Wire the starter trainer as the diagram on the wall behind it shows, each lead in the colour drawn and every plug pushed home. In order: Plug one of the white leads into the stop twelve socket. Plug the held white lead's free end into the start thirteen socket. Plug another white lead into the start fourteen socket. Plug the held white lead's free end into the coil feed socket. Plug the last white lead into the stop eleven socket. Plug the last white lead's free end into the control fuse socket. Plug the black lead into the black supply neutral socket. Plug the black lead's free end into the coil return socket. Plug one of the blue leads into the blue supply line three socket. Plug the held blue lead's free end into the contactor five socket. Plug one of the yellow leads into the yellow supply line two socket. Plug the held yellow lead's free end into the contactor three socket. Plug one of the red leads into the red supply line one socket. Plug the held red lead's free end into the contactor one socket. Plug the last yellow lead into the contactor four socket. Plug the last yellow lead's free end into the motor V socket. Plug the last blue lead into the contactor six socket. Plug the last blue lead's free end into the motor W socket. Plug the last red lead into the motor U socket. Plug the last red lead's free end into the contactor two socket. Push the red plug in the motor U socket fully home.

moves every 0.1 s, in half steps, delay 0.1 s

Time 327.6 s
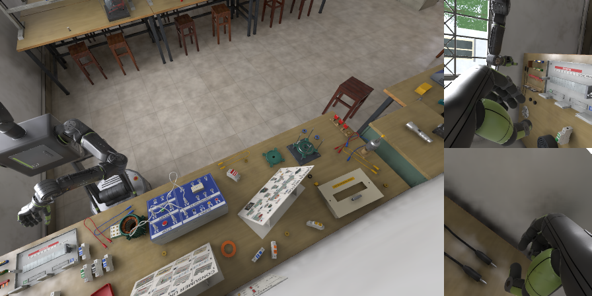C560 R142797229500600501412500453010t517529606i518565608m506544574r490540566l478539560e144749315 L297719292488581442598500481025t515473624i521433626m504433626r487433621l473431609e358724362

R499518503e504502499
hold
hold
hold
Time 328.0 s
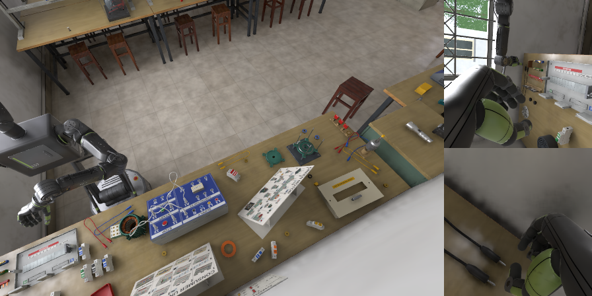C560 R141802229500600500411500453010t517529606i518565608m506544574r490540566l478539560e144749315 L297719292488581442598500481025t515473624i521433626m504433626r487433621l473431609e358724362

hold
hold
R503496501
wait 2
L501498504
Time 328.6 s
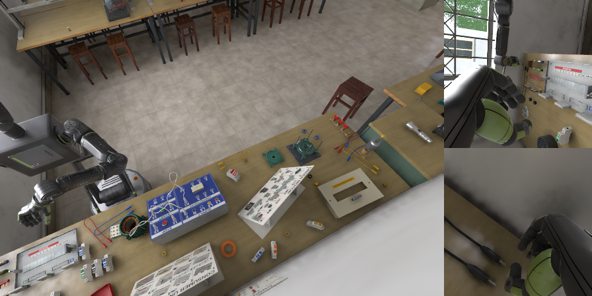C560 R141802228500600500411500453010t517529606i518565608m506544574r490540566l478539560e144749315 L297719292488581442598500481025t515473624i521433626m504433626r487433621l473431609e358724362

hold
R497514510500496500500
R490544525500490500500
R490556530500490500500
R494544517 L500498504
